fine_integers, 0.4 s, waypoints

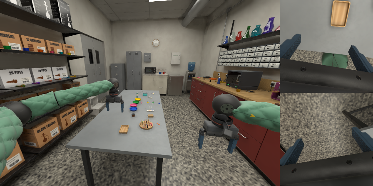R 598 -231 204, 0 0 -100, 0 100 0, 110. L 844 369 214, 0 0 -100, 0 -100 0, 110. Camera 154 20 576, 94 20 -28, 21 -98 0
59827,-23053,20404,5,-31401,6,11000,84449,36905,21415,-31406,-8,27,11000

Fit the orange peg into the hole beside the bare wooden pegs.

63317,-20949,19287,-2577,-31274,8,4241,85090,36040,21432,-31406,-8,27,11000
